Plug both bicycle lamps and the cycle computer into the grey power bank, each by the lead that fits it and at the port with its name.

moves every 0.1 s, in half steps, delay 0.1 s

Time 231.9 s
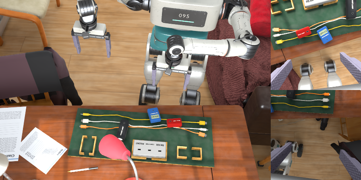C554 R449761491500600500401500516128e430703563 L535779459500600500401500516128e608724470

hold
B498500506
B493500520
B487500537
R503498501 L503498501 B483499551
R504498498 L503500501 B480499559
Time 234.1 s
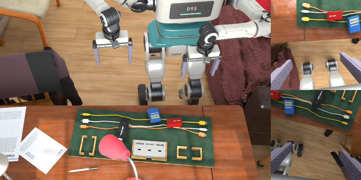C554 R473761478500600500400500490128e436703543 L571779478500600500400500490128e642724501

L572500582
L575500587
L572500586
L565500577
L557500565
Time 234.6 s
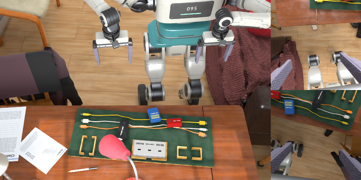C554 R473761478500600500400500490128e436703543 L590779500499600499400499490128e663726511

L540500547e539494531
L525500530e525494521
L512500514
hold
hold
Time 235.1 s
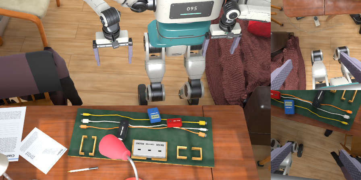C554 R473761478500600500400500490128e436703543 L596779508500600500401500490128e670725516

hold
hold
R502502499499500498500
R509504500499502494500 L500500500
R517506498498506488500e495504507
R526508498497508481500e495504512
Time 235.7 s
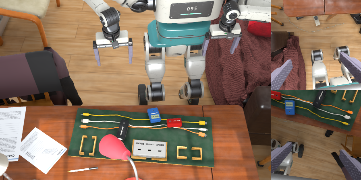C554 R474762478503600500400503491128e435704543 L596779508500600500400500490128e670725516

R537510497496510475500e490510516
R545510492494512467500e487518518
R555504489493516461500e484522522
R563498487495520455500e483524523
R569490482494524449500e481530524
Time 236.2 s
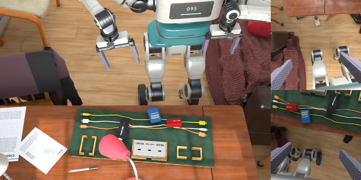C554 R485764476528596494404528501128e433707547 L596779508500600500400500490128e670725516

R575480474494528442500e479536525
R576466469496532437500e480540522
R574452464501536432500e481544519
R566442454503538428500e482550516
R554434447508540424500e483554511
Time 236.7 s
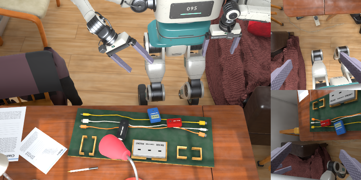C554 R507755468574562475443578526128e427719554 L596779508500600500400500490128e670725516

R538430439514544423500e485556506
R522432434520546422500
R509444430527546423500
R495464426535546425500
R488490425543544428500
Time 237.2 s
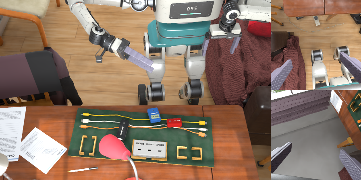C554 R514738450583510445524583551128e423734554 L596779508500600500401500490128e670725516

R487518428551542433500
R492550437557538441500
R501578450562534450500e505548461
R514598466565532459500e509534457 Le498498501
R526610484564528471500e512524451
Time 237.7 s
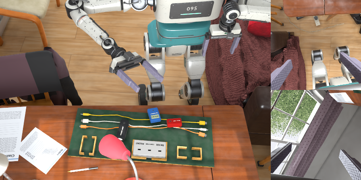C554 R513747435562503422574528561128e424745546 L596779508500600500400500490128e670725516

R533628503569528477500e515518447
R534624523564522489500e515512451
R529612534556518500500e514508454
R524598542548516506500e518500452
R517586545540514513500e519494454
